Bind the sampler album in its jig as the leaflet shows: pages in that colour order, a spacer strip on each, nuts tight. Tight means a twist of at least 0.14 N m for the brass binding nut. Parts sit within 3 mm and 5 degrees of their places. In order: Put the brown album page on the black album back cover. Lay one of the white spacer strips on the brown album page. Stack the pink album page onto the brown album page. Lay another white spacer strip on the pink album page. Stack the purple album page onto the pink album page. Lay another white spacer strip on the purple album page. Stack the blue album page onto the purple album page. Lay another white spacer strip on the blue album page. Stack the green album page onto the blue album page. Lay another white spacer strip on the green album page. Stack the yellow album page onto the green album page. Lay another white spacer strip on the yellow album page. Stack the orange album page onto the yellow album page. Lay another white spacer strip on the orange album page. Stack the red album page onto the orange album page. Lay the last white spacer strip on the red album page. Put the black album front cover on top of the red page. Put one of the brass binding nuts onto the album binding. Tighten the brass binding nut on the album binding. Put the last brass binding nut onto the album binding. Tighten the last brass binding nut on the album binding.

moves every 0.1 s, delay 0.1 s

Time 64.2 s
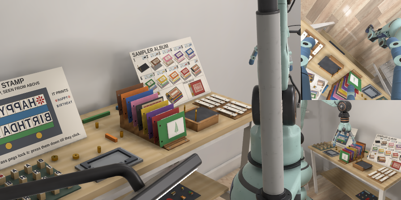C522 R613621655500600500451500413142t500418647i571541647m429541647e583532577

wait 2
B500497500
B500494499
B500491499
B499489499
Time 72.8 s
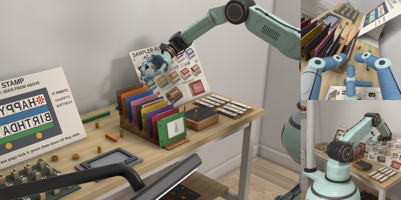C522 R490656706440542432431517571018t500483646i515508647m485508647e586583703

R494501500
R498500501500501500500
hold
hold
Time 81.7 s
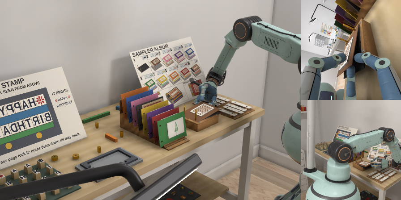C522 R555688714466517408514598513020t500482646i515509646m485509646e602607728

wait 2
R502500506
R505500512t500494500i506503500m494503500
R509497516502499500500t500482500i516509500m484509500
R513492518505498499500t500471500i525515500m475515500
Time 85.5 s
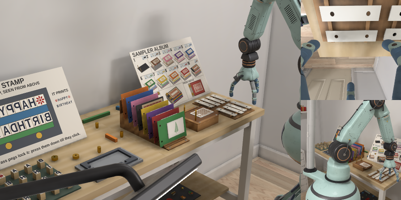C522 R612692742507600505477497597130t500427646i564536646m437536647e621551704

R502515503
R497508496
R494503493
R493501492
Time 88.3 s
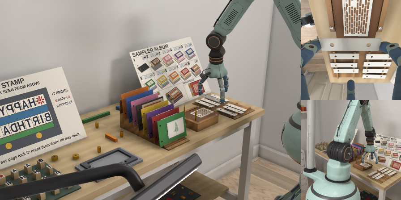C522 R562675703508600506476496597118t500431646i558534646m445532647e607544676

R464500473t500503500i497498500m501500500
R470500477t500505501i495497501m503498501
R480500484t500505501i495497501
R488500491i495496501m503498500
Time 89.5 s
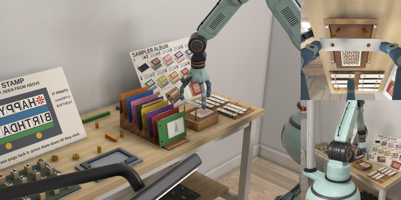C522 R547676692507600506476496597116t500431647i557534646m446531647e599548672

R495506496
R497505498499500500500
R498504499m499501500
R499504500
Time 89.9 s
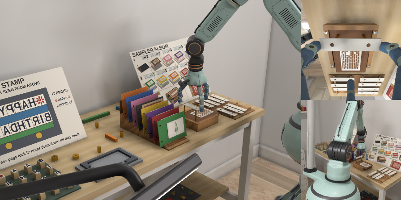C522 R545678690507600505476496597116t500431647i557534646m446531647e597550672

R500504500
R501503500
hold
hold
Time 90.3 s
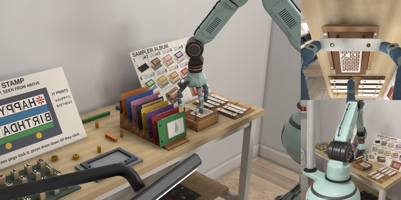C522 R545679690507600505476496597117t500431647i557534646m445532647e596551672

hold
R500501501
R500502501500499499500
R500504501
R500508500500500500500
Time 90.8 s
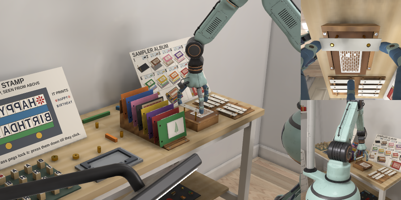C522 R545681690507600505475497597117t500431647i557534646m445532647e596551672

R500517500
R500524500t500502500i499498501
R500517500t500501500i500499500
Rt500499500i501501500m499501500
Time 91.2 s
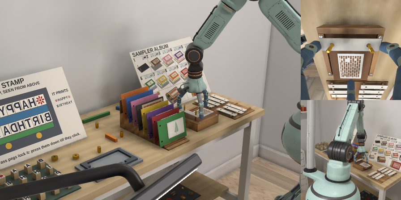C522 R545688690507600505476497597117t500431646i558534646m445532647e591556674

R500500500t500496500i502501500m497502500
R500500500t500494500i504502500m495503500
Ri506503500m493504500
Rt500499500i504502500
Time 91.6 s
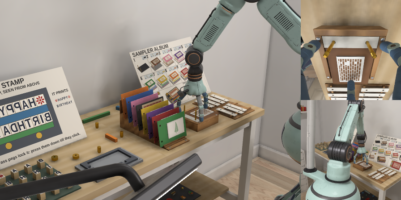C522 R545688690507600505476497597126t500426646i561536646m442534647e591556674

Rm496502499
Ri500499500
Rt500501500
Rm499500500
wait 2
R501483501
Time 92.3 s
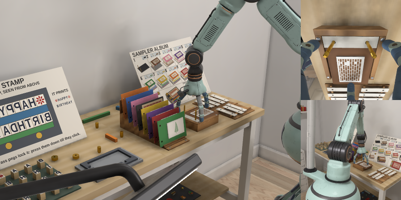C522 R545688690507600505476497597131t500426646i564537646m436537647e591556674

R501466502499500501500
R496463503495498506500
R489469503492496511500t500506500i494496500m505497500
R483480502490495513500t500512500i488493500m511494500
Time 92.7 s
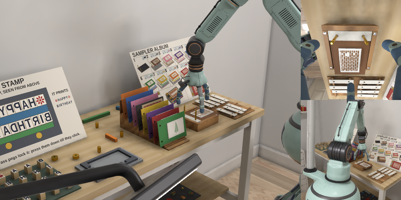C522 R544675691500600501474500596131t500427646i563536646m436537647e601547673

R482489502489494513500t500511500i488494500
R481493502488494514500t500508500i488494500m510494500
R481494502488495514500t500505500i488493500m511494500
R482495502489495514500t500504500i489493500m511494500
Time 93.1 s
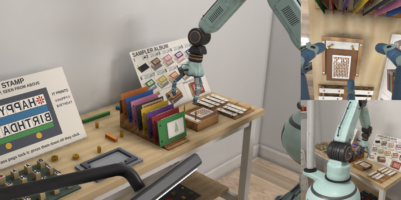C522 R535670691481597483465509593102t500439646i549529646m449530647e603547677

R482496501489495515500t500506500i489493500m510494500
R481495501489494515500t500508500i490494500m510494500
R481495502489494515500t500509500i490494500m510494500
R481496502489495515500t500509500i490494500m510494500
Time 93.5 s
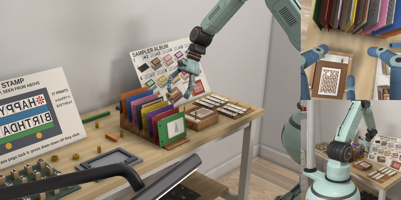C522 R527668691463586466455515588077t500447646i536521646m461522647e602551683

R481495502488495515500t500512500i490494500m510494500
R481495502488494515500t500512500i490495500m510494500
R481496501489494515500t500512500i490495500m511494500
R481496501489495514500t500512500i490494500m511494500
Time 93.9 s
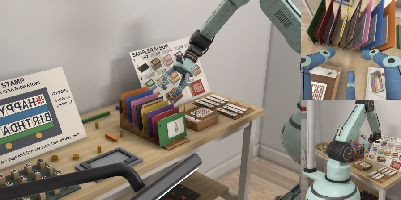C522 R518665692449569449444519581049t500461646i524514646m473515647e597558691

R481496501489495514500t500512500i496498500m510494500
R483497501489495514500t500512500i496498500m505497500
R485498501491496512500t500512500i497498500m504498500
R490498501494498508500t500506498i490494496m510495496
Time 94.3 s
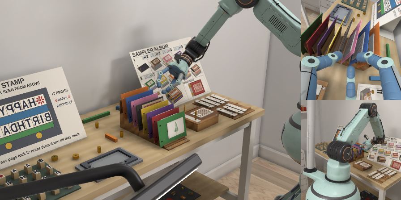C522 R509663692441547434433518572024t500478647i517510647m483510647e592569697

R495499500497499504500t500503500i498499500m501499500
Rt500507497i491495496m510494495
R500500500499500501500t500516493i484490490m517490489
R500500500t500501499i499499499m501499499
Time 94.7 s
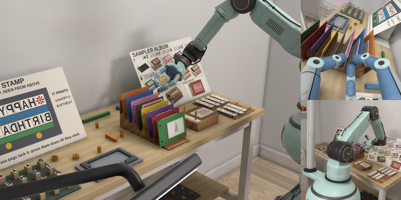C522 R507662692440542432432518571001t500488643i507504642m494503642e591571698

Rt500494504i508505505m491506505
R499501498t500493504i508506505
R496508493i506504503m494504503
R492515488
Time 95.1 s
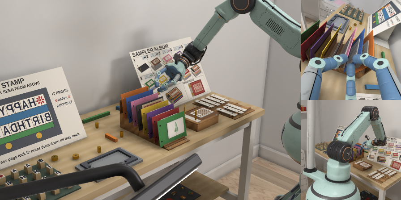C522 R507663691440542432432518571016t500483646i513508646m487508646e590572698

R491516487
R493512490
R497507495
hold
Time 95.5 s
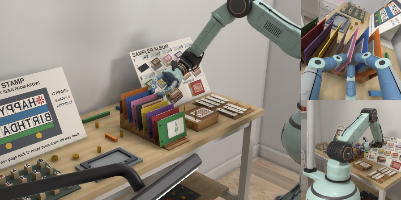C522 R504669687440542432432518571019t500483646i515509647m485509647e587575697

hold
Rt500505500i495497500m504497500
hold
Rt500505500i495497500m505497500
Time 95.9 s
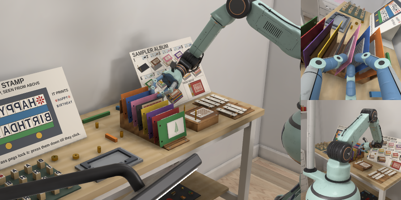C522 R504669686440542432432518571011t500487646i512506647m488506647e587575697

Rt500505500i495497500m505497500
Rt500505500i495497500m505498500
Rt500499500i495497500m505497500
Rt500502499i498499499m502499499
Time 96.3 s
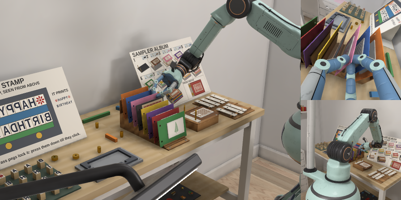C522 R504669686440542432432518571003t500489647i508504648m492505647e587575697

R499500500t500513493i485492490m514492490
Rt500524486i474485477m526485478
Rt500529480i467481468m532482469
hold
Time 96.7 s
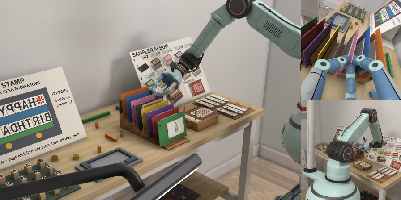C522 R503669686440542432432518571000t500491646i505503645m495503645e587575697

R500498502i469482470
R503490506
R508480512
R516472521
R523469529
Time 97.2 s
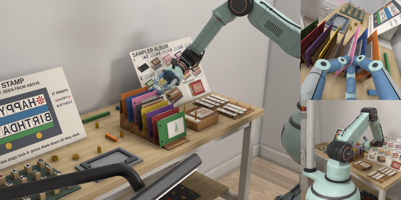C522 R507661691440542432432518571000t500492646i505503645m495503645e592570698

R530475534
R534486536
R536494537
R538499536499500499500
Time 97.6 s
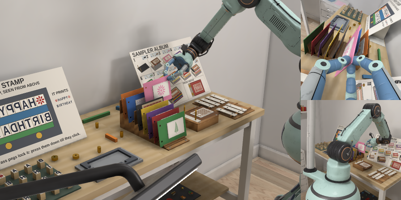C522 R522654707440542432432518571000t500492646i505503645m495503645e601565704

R535502530495500494500
R531505522491500490500
R523507513488500488500
R517507506487501487500
